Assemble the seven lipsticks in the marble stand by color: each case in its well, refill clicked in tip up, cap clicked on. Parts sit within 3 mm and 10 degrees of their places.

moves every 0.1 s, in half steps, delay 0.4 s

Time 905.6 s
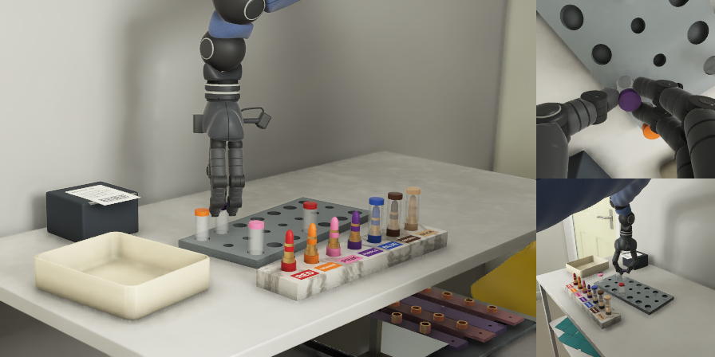C514 R482602621501600493522493403012t500483676i515517677m485518677e578474661

R563452465500504500500t500512495
R581462456499506498500m500490496
R591468453499508498500e544480536
R592472452499508498500e542482533
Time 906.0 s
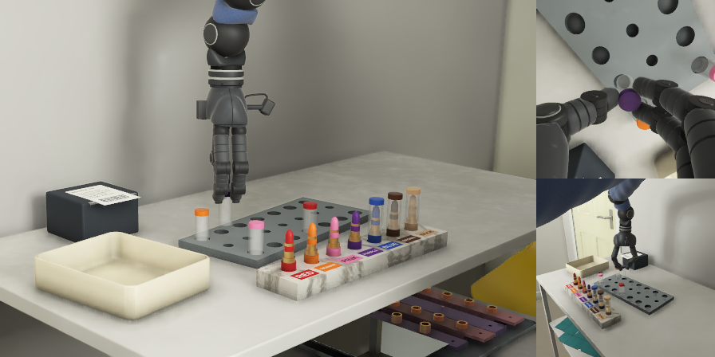C514 R484594620501600493522493403012t500482676i515517677m485518677e580469661

R594474450496506498500e541486531
R593476449496506498500e540488529
R594476450498508497500e536492527
R593474449498508497500e534490524
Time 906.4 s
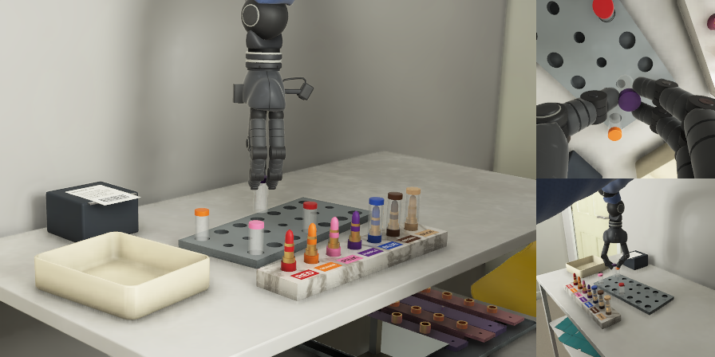C514 R501586611500600493518493402012t500482676i515517677m485518677e589463667

R588476452498506497500e533490522
R581480456498504497500e528492518
R561492466e517502515
R538500478499502498500e508504509
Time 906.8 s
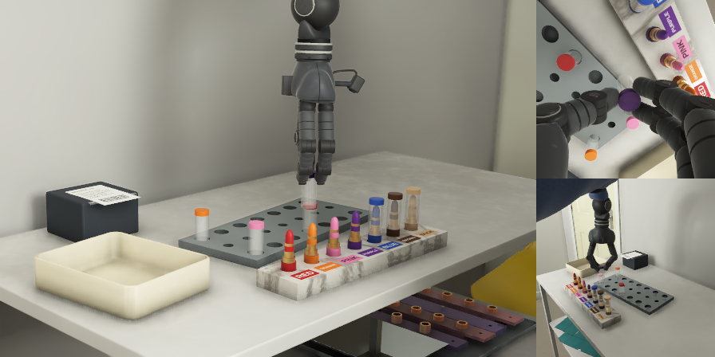C514 R520581601500600492512492401012t500482676i515517677m485518677e599459673

R519504488
hold
hold
R501498497
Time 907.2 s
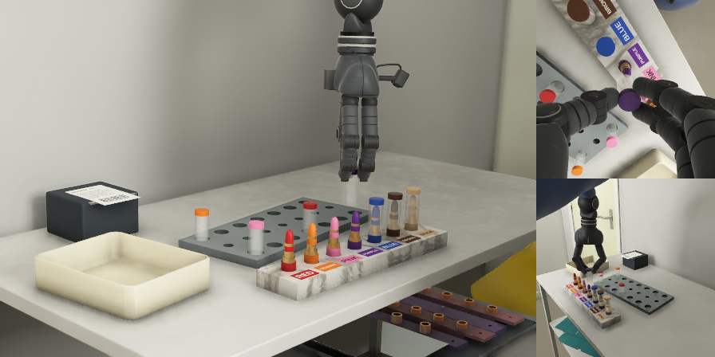C514 R535579594500600491510491401012t500482676i515517677m485518677e604456676

R501500497
R501508497
R499520498
R499536498
R501546497
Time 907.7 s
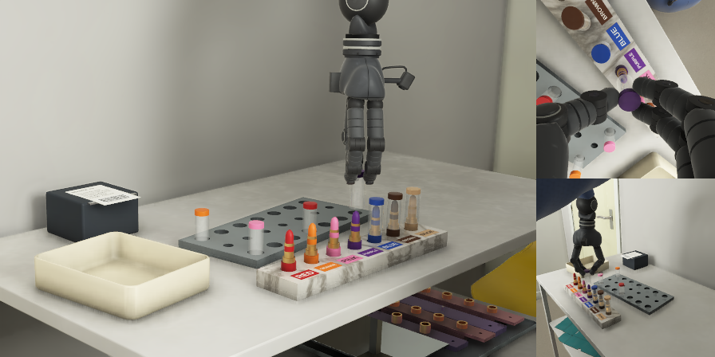C514 R536579593501600491509491401012t500482676i515517677m485518677e605457677

R501540497
R501526497e492518503
R502514496e497510502
R502508496e498508504
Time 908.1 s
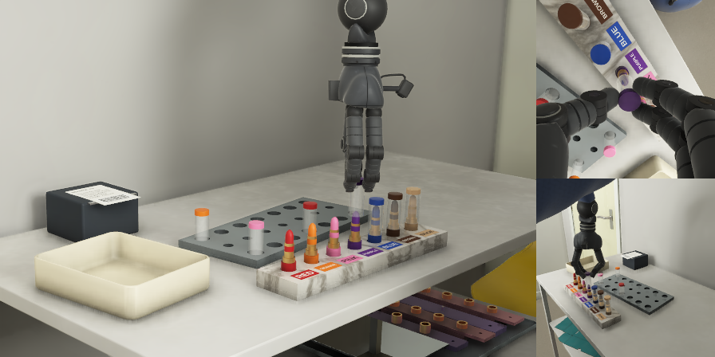C514 R536584593501600491509491401012t500482676i515517677m485518677e603460677

R501508497e498510504
R499512498e496514505
R501516497e496514505
R501516497
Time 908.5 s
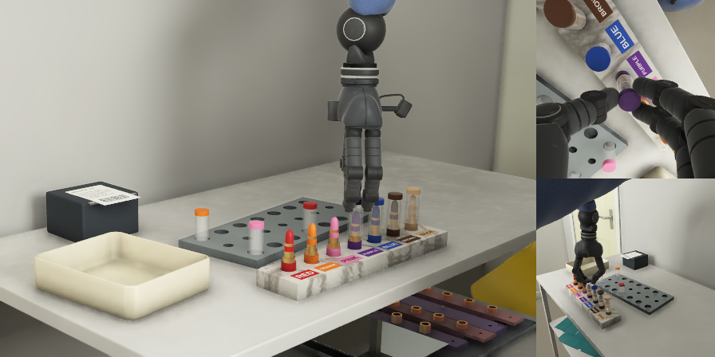C514 R536591593501600491509491401012t500482676i515517677m485518677e601464678

R502514499
R502516499t500513495i500489496m500489497
R501516497t500514494i500488496m500488496
R501514497t500515494
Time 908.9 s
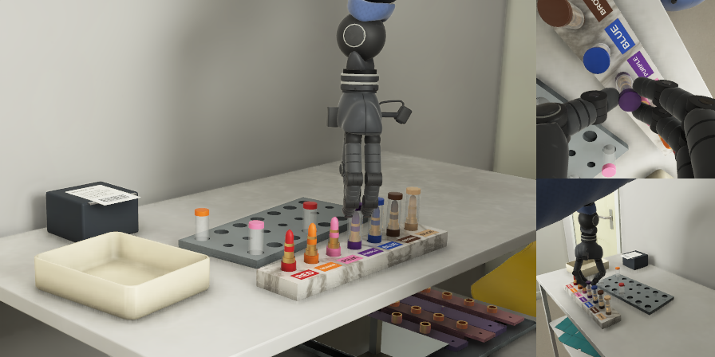C514 R536593593501600491509491401012t500483675i515517677m485518677e600465678

R502508496t500516494i500487496m500487496
R502502496t500516493
R502496496t500517493i500486495
R501492497
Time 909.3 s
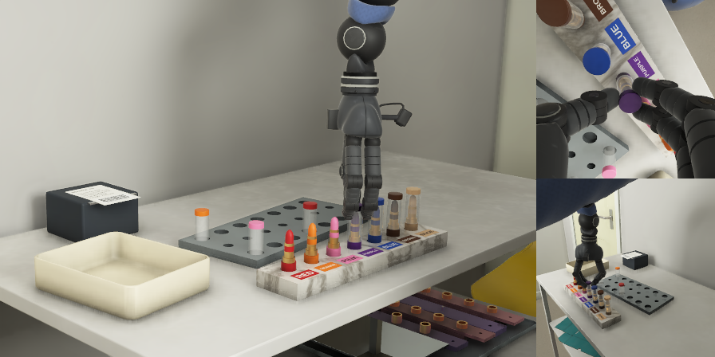C514 R536594593500600491509491401012t500483675i515516677m485518677e599466678

R501486497
R502480496t500515494i500487495
hold
hold
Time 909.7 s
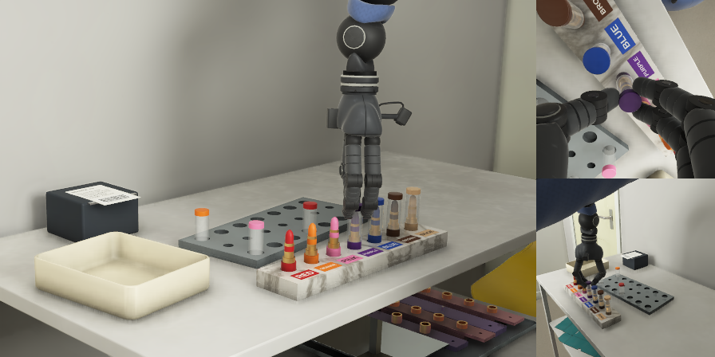C514 R536593593501600491509491401012t500483675i515517677m485518677e600466678

Rt500514494i500488496m500489496
hold
Rt500510496i500491497m500492497
R501506497t500503499i500497499m500497499
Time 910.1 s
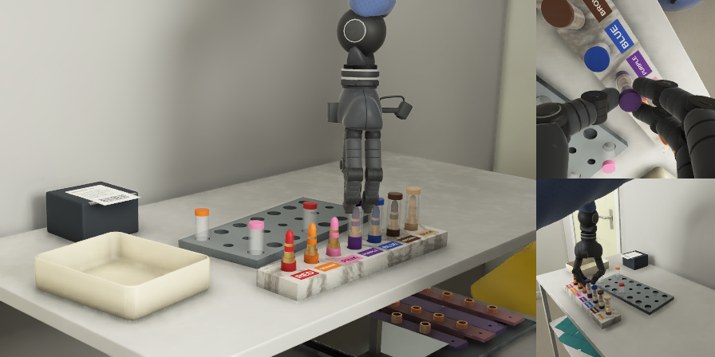C514 R536591593501600491509491401012t500483675i515517677m485518677e600464678

R501514497t500499500i500501500m500501500
R501514497t500498500i500502500m500502500
R501510497t500497500i500503500m500503500
R501508497t500497500i500504500m500504500e498504501
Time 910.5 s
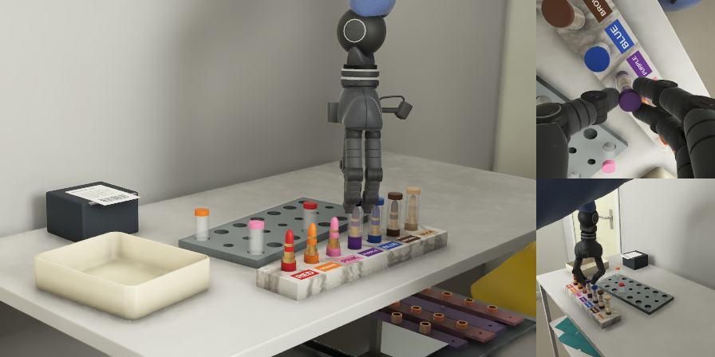C514 R536591593501600491509491401012t500483675i515517678m485519677e600464678

R502510496t500497500i500504500
R502506496i500503500m500501500
R501498497
R501480497
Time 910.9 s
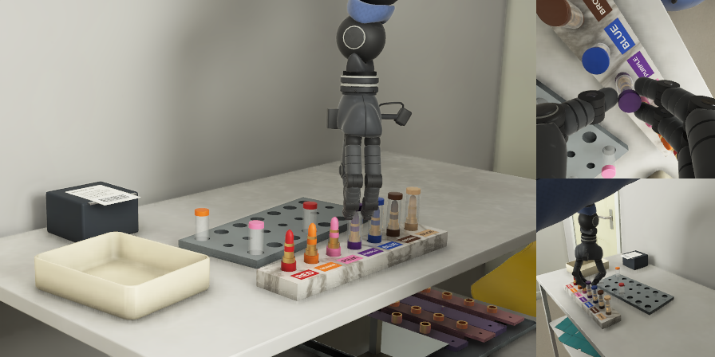C514 R536594593501600491509491401018t500479676i515519678m485521677e599466678

R498464497t500499500
R486456497t500498500i500501500m500501500
R466460498500502500500t500498501
R433478499500504500500t500498501i500501500m500501501e474492474
